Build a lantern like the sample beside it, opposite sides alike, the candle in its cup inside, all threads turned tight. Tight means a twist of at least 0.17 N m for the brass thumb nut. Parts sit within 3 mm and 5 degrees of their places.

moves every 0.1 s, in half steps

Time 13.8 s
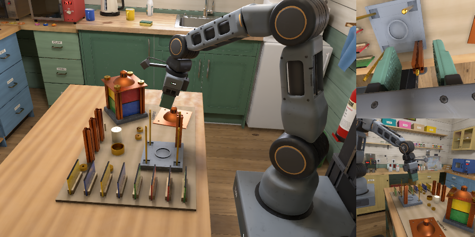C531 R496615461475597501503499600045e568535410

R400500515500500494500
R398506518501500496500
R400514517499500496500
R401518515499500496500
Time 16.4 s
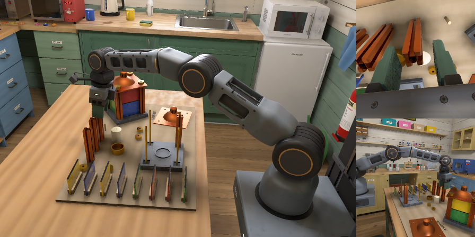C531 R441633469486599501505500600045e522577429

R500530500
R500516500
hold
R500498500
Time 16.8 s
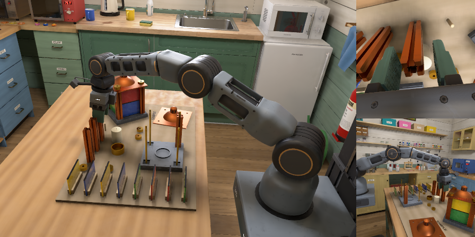C531 R441636469486599501504500600045e522578429

R500500500501500502460
R500500500500500500460
R500498500500500500460
R500500500500500500460
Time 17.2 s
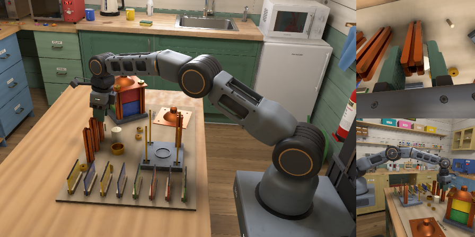C531 R441636469486599501504500600027e522578429

hold
hold
hold
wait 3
R500476500
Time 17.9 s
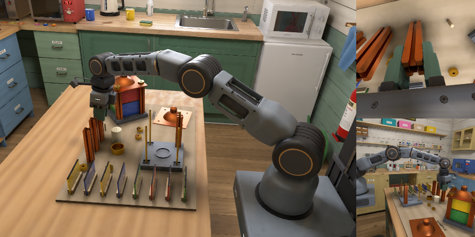C531 R441636469486599501504500600021e522578429

R500452500
R500432500
R503424501
R515424499
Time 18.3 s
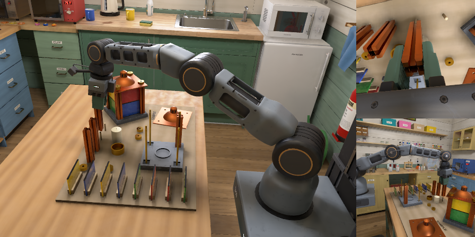C531 R441623469486599501505500600021e523576429

R533428497
R555430494
R571434492
R578440492
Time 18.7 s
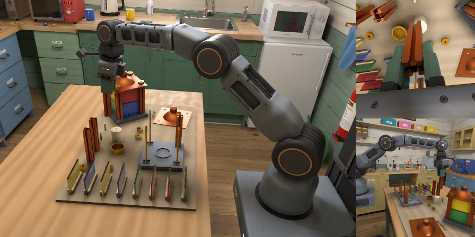C531 R452608468485599501505500600021e532560425

R582442491
R583450490
R588456491
R592464492500498500500
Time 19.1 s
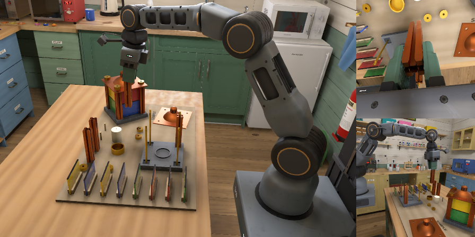C531 R471597466485599501505500600021e548545419

R594474491
R592482492
R584488492499500498500
R564494495
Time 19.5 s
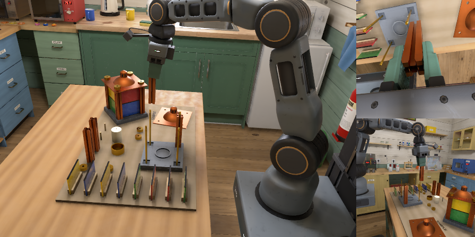C531 R489593464485599501504499600021e564536411

R541496496
R518500498
hold
hold
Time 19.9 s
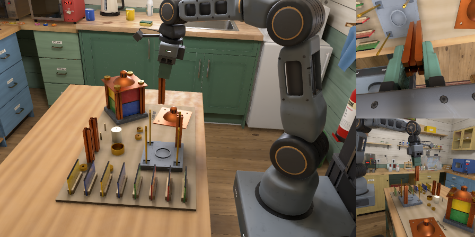C531 R497592464486599501504500600021e568535409

hold
R480500492
R463502483
R457508481
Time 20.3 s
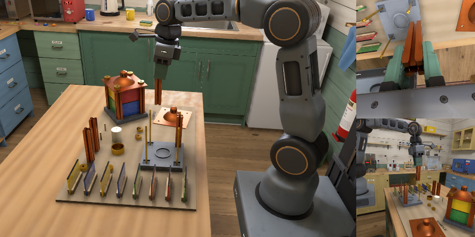C531 R492593462486599501504500600021e565536410

R464512483500500500500
R480514490
R492514496
R500514500
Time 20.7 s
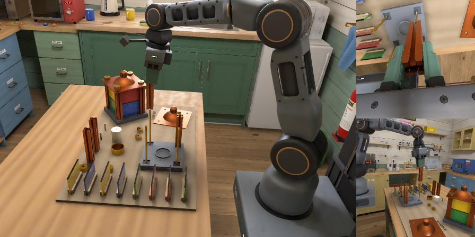C531 R487596459486599501504500600021e563537411

R503512501
hold
hold
hold
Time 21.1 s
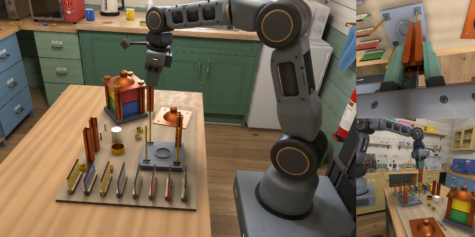C531 R488597460486599501504500600021e562537411

R500522500
R500546500
R500562500
R500570500
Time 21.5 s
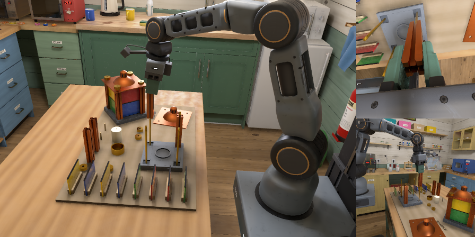C531 R487606459486599501504500600021e561537412

R502574499
R502576499
R502572499
R503568501
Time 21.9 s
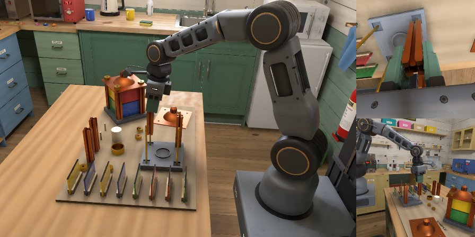C531 R487623459485599501503500600021e557539414

R503552501
R503534501
R503522501
R503516501
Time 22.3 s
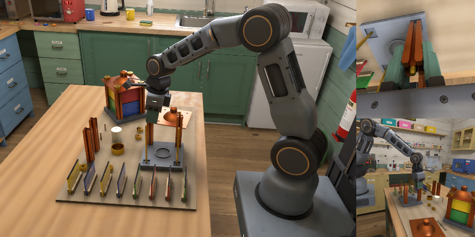C531 R487632459486599501503500600021e554541417

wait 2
R503498501
hold
R503498501500500500511
hold
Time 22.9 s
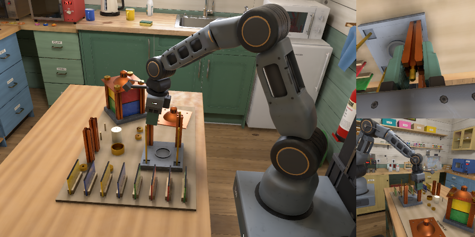C531 R487633459486599501503500600021e554541417

hold
hold
hold
hold
